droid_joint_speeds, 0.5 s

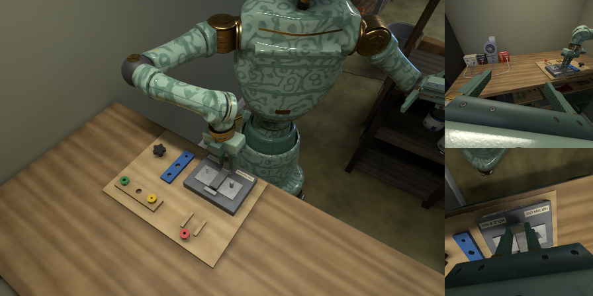R joints 100 54 -84 115 -123 104 -120, 484 -216 81, 7 12 -99, 53 84 14, 25. L joints 11 50 35 135 -102 72 -50, 449 291 258, 70 -69 -17, -71 -66 -25, 110. Torso joints 243. Base. Camera 971 -220 750, -63 -1 -78, -3 100 0

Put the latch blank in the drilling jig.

[-0.07, 0.05, 0.02, 0.02, 0.01, -0.10, 0.01, 0.85, 0.00, 0.00, 0.00, 0.00, 0.00, 0.00, 0.00, 0.00, 0.000, 0.000, 0.000, 0.000]
